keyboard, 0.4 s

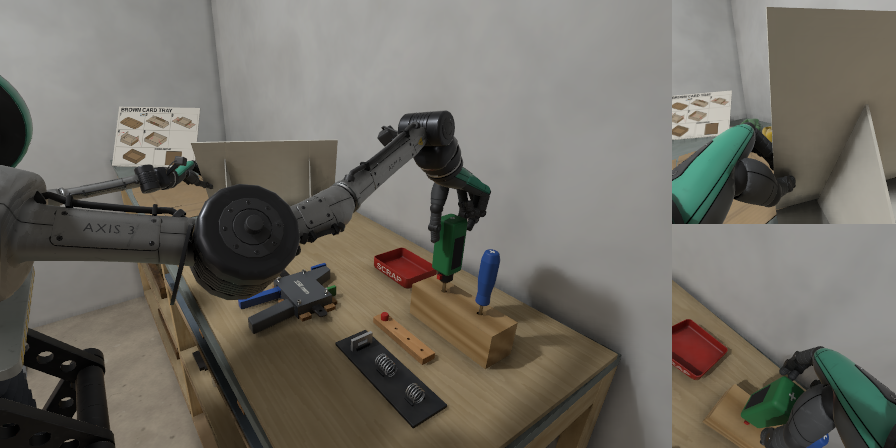R 212 292 649, 3 100 0, 80 -3 60, 71, tips 15 4 125, 24 89 126, 6 90 125, -10 41 64, -22 39 58. L -404 381 1193, 56 67 49, 16 50 -85, 0, tips 14 -38 124, 22 -50 125, 6 -52 124, -10 -42 56, -22 -42 51. Base. Camera 508, 0 40 92, 100 0 0

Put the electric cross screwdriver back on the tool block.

R> ring 0 -1 1 little 0 0 2 L> d6 w36 e6
